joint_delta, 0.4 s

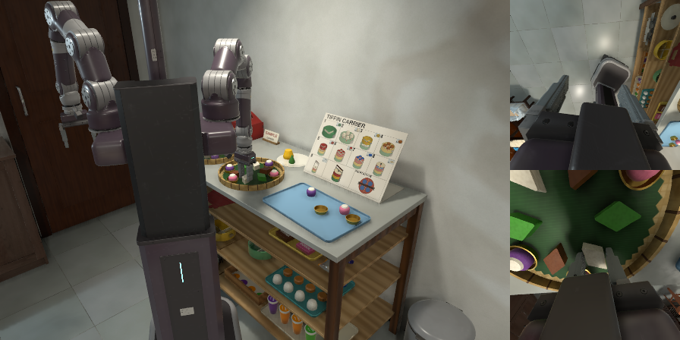R joints 24 54 51 80 0 -5 30, 319 -302 30, 0 0 -100, -81 -59 0, 40. L joints 35 20 27 115 0 18 -19, 314 364 269, 0 0 -100, 27 -96 0, 94. Torso joints 886. Base. Camera -1199 -86 790, 89 -15 -43, -18 -98 -3

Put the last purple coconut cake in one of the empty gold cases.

R566402512581501504437500 L500499500501500499500500
